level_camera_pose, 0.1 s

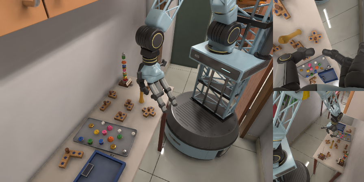R 57 531 615, 4 100 -4, 62 -5 -78, 21, tips 0 -23 158, 30 125 157, 0 21 160, -30 125 157. Base. Camera 1357, -1 63 77, 100 1 0
R514633404504600496562495422021t500500500i500500500m500500500r500500500 B500500500

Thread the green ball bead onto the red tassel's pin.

R506638396504600496563495423021i500501500r500501500
